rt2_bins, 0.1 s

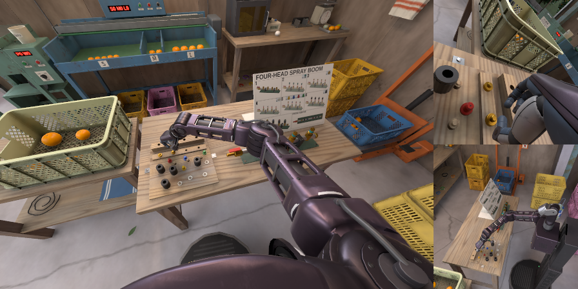R 538 126 45, 0 0 -100, 52 85 0, 7, tips 14 25 91, 15 53 92, 5 37 62, -8 34 55, -18 33 50. Base. Head -9 52. Camera 126 -13 567, 61 -10 -79, -16 -99 0

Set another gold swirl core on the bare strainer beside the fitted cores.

0 128 128 125 128 128 128 234 128 128 128 128 128 128 128 128 128 128 128 128 128 128 128 128 128 128 128 128
